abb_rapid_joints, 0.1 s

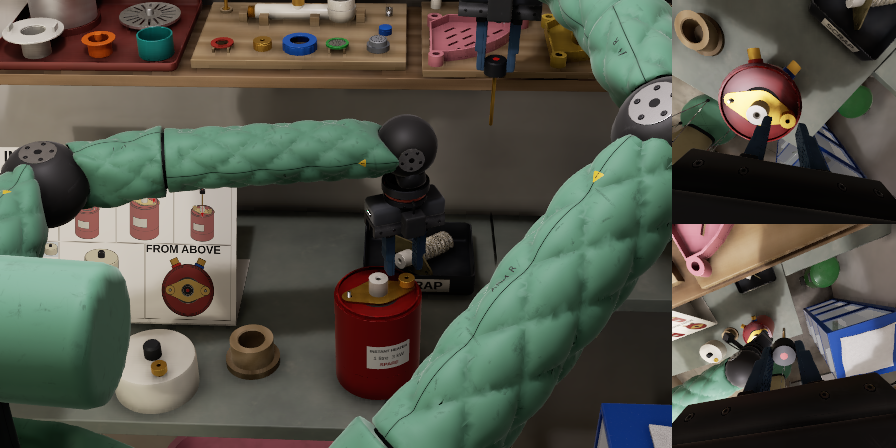R joints -44 143 51 73 -55 94 -155, 879 -375 526, 0 1 -100, 0 -100 -1, 30. L joints 96 1 -92 74 -85 89 -79, 802 -259 216, 0 0 -100, 47 -88 0, 34. Torso joints 633. Camera -481 -396 1182, 81 15 -57, 17 -98 -2
T_ROB_R: MoveAbsJ [-44.1,142.6,51.0,73.0,-54.9,93.7,-155.5], vmax, fine, tool0;
T_ROB_R: g_MoveTo 30.4;
T_ROB_L: MoveAbsJ [95.7,0.8,-92.3,74.1,-84.6,89.2,-78.7], vmax, fine, tool0;
T_ROB_L: g_MoveTo 34.4;
Set_torso [633.0];

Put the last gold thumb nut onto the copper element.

T_ROB_R: MoveAbsJ [-44.1,142.7,51.1,72.9,-54.9,93.7,-155.4], vmax, fine, tool0;
T_ROB_R: g_MoveTo 0.0;
T_ROB_L: MoveAbsJ [96.7,4.8,-92.2,79.6,-83.8,89.5,-63.7], vmax, fine, tool0;
T_ROB_L: g_MoveTo 38.4;
